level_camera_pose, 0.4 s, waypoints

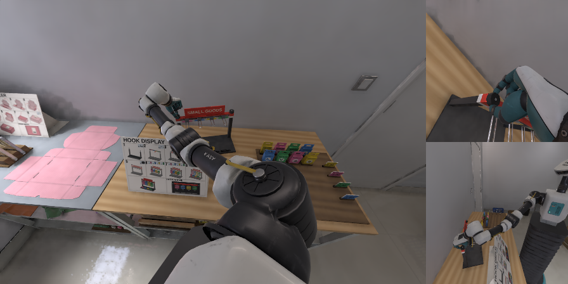R -212 494 690, 25 97 1, -4 0 100, 11, tips 11 28 124, 17 64 125, 7 45 63, -10 43 55, -22 42 51. Base. Head -56 46. Camera 733, 0 72 69, 100 0 0
R447623423525597501496500600011t500500500i500500500m500500500r500500500l500500500 B500500500 E500500

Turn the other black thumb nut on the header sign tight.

R447623422526597498505500600000t513538482i505467484l501499501
